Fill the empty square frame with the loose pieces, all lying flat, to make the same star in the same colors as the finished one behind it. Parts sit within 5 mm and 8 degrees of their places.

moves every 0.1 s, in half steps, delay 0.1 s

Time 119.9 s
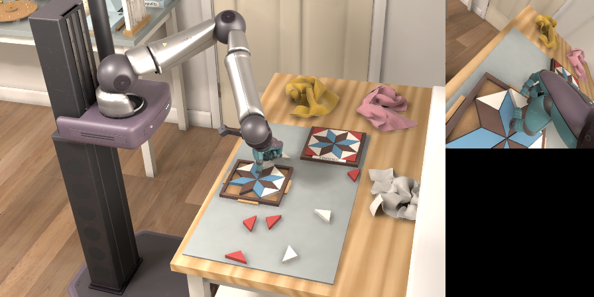C535 R511776615499600500535501594015t517525606i517566608m507543569r490541561l478540555e491684664

R496504498
Ri501498499
Rt500501500i500499500
Rt500499500i500501500
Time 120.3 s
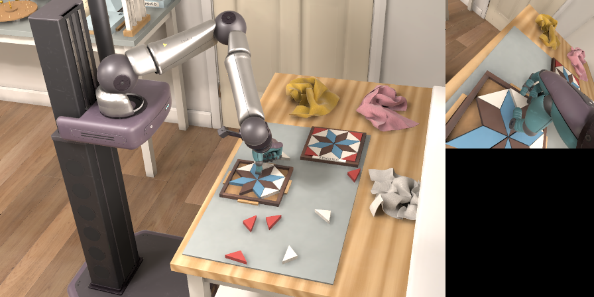C535 R511777615499600500535501594015t517525606i518567608m507543569r490541561l478540555e491684664

Rt499496500i499503500
Rt499494501i499505500
Rt499497500i499505500m500500501r500500501l500500501
Rm500500503r500500502l500499502
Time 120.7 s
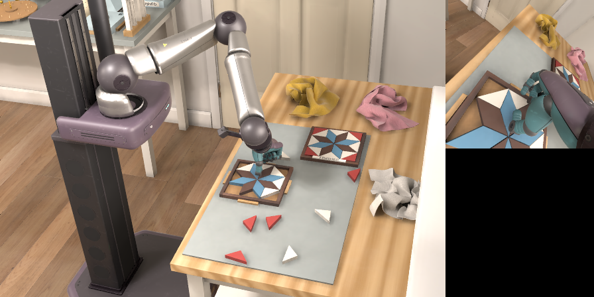C535 R511777615499600500535501594022t516520607i517571608m507543569r490541561l478540555e491684664

Rt500501499m500500504r500499503l501499503
Rm500500504r500499503l501499503
Ri500500499r500500502
R499500498r500500502
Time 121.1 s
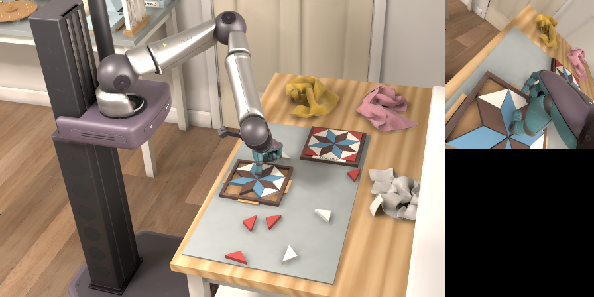C535 R511777615499600500535501594022t516521606i516573608m507543573r490540564l479539559e491684664

Rl500500501
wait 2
R497488500
R498478501500500497500
R507468510500498497500e490484514
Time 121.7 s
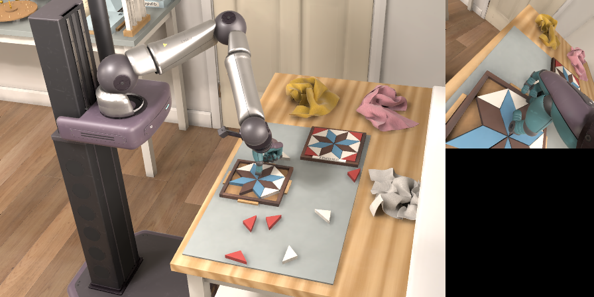C535 R511775615499600500535500594022t516521606i517572607m507543574r490540566l478539560e491683664

R518464522e486480522
R535466539500494500500e481480533
R551472555500492500500e479482539
R558490565500492500500e482494537
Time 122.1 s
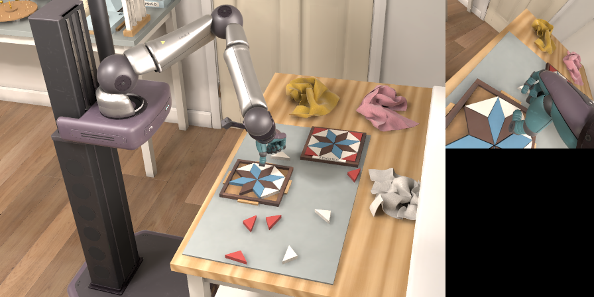C535 R515770620500600500533500594022t516521606i517572607m507543574r490540566l478539560e489681667

R559506566500492500500e486506532
R547520553500492500500e493514522
R534528537e498518514
R518520519
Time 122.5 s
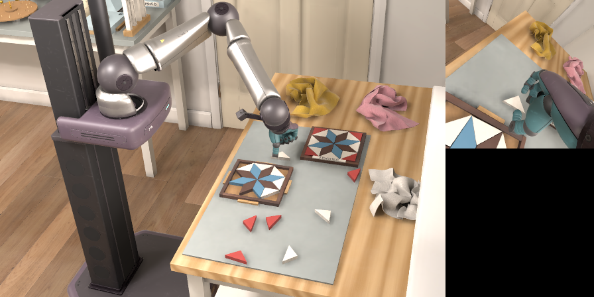C535 R525772631499600500528501596022t516521606i517572607m507543574r490540566l478539560e486682673

hold
hold
hold
R497514500
R497526500
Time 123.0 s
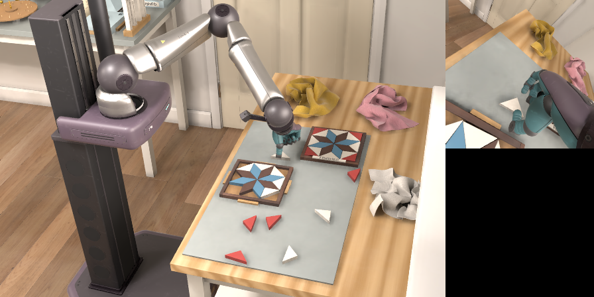C535 R526774632500600500528500596022t516521606i517572607m507543574r490540566l478539560e487683673

R497532500
R497524500
R497514500
hold
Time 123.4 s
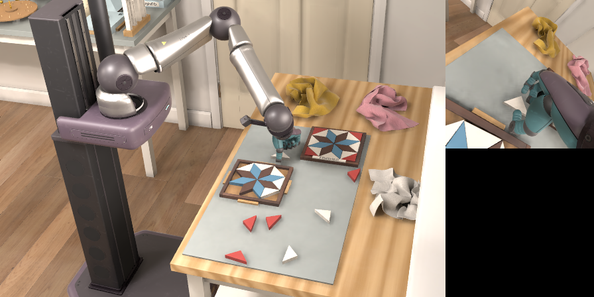C535 R526779632499600500528500596022t516521606i517572607m507543574r490540566l478539560e487685673

hold
Rt501505500i501495500
hold
hold
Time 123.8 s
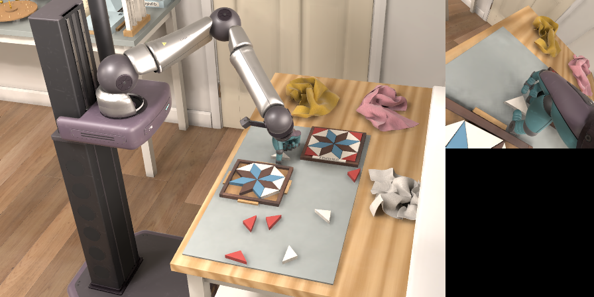C535 R526779632500600500528500596018t517523606i517570607m507543574r490540566l478539560e488685673

Ri500495500
Rt500497500i499500500
Rt500499499i500499499m500500499r500500499l500500499
Rm500500497r500500497l501500497
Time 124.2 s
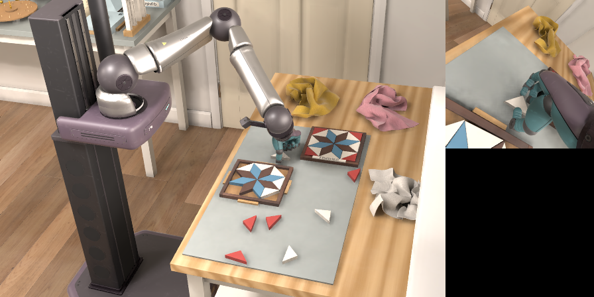C535 R526779632500600500528500596016t517524606i517567608m507543574r490540566l478539560e488685673

Rt500502500i500497500
Rm500500497r500500497
Rt500500501i500500501m500500503r500500503l500500502
Rt500501499i500499499m500500502r500500502l500500501
